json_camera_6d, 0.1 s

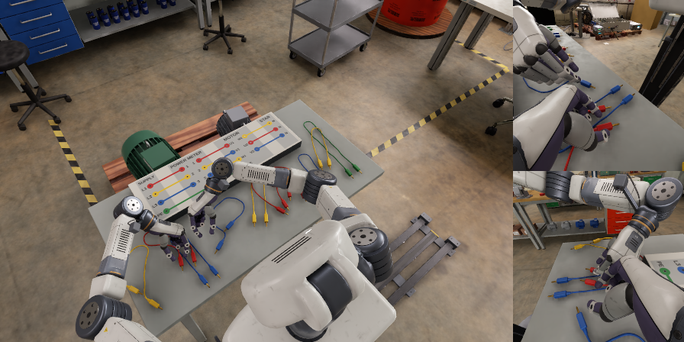R -170 203 1042, 18 95 26, -95 24 -20, 12, tips 15 27 125, 15 66 125, 6 44 75, -10 41 66, -22 39 60. L -256 279 1039, 21 94 27, -94 27 -22, 13, tips 15 -27 125, 15 -66 125, 6 -44 74, -10 -40 66, -21 -39 60. Base. Camera 1043, 2 -59 -81
{"right": {"position": [-0.170, 0.203, 1.042], "rotation": [0.252, 0.212, -0.944, -0.950, 0.238, -0.200], "gripper": 0.012, "thumb": [0.015, 0.027, 0.125], "index": [0.015, 0.066, 0.125], "middle": [0.006, 0.044, 0.075], "ring": [-0.010, 0.041, 0.066], "little": [-0.022, 0.039, 0.060]}, "left": {"position": [-0.256, 0.279, 1.039], "rotation": [0.283, 0.210, -0.936, -0.936, 0.272, -0.222], "gripper": 0.013, "thumb": [0.015, -0.027, 0.125], "index": [0.015, -0.066, 0.125], "middle": [0.006, -0.044, 0.074], "ring": [-0.010, -0.040, 0.066], "little": [-0.021, -0.039, 0.060]}, "base": [0.000, 0.000, 0.000]}

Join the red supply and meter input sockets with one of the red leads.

{"right": {"position": [-0.170, 0.203, 1.042], "rotation": [0.252, 0.212, -0.944, -0.950, 0.238, -0.200], "gripper": 0.012, "thumb": [0.015, 0.027, 0.124], "index": [0.014, 0.066, 0.125], "middle": [0.006, 0.044, 0.074], "ring": [-0.010, 0.041, 0.066], "little": [-0.021, 0.039, 0.060]}, "left": {"position": [-0.256, 0.281, 1.043], "rotation": [0.282, 0.210, -0.936, -0.936, 0.272, -0.222], "gripper": 0.012, "thumb": [0.015, -0.027, 0.124], "index": [0.014, -0.066, 0.125], "middle": [0.006, -0.044, 0.074], "ring": [-0.010, -0.040, 0.066], "little": [-0.021, -0.039, 0.059]}, "base": [0.000, 0.000, 0.000]}
